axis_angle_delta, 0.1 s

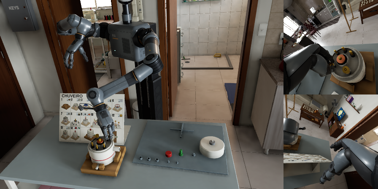R 505 24 1291, 0 0 -100, 100 0 0, 96, tips 17 -13 122, 29 106 123, 6 107 125, -18 107 121. L 635 362 998, 0 0 -100, -26 -97 -1, 9, tips 18 -35 123, 25 -60 124, 6 -62 124, -13 -40 63. Camera 1138 1142 1717, -63 -61 -48, -66 74 -8

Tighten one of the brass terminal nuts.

right position: 0.0 0.0 0.0; rotation: -0.47 -0.76 0.44 0.1
left position: -0.1 0.0 0.1; rotation: 0.00 -0.01 -1.00 28.0; gripper: 0.0; thumb: 0.0 -1.2 -0.5; index: 0.0 0.5 -0.2; middle: 0.0 0.7 -0.3; ring: 0.0 0.0 -0.3
